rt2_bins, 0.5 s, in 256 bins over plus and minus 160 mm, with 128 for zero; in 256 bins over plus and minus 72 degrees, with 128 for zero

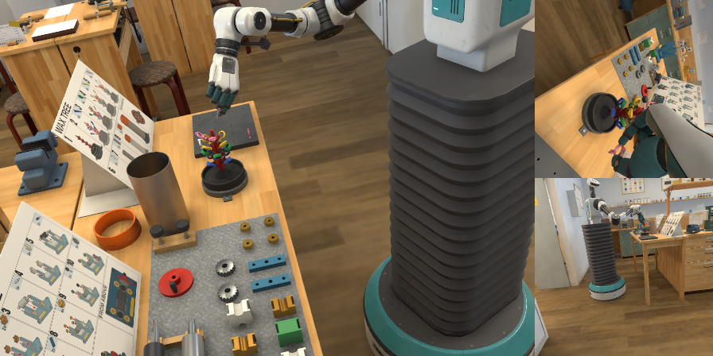R 482 -385 1015, 42 -29 -86, 35 93 -14, 6, tips 15 32 125, 16 62 125, 7 44 69, -10 41 61, -22 40 56. Base. Camera 911 726 1657, -34 -72 -60, -83 53 -16

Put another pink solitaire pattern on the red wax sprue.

0 139 204 147 125 87 126 255 128 129 129 128 128 128 128 128 128 128 128 128 129 128 127 128 128 128
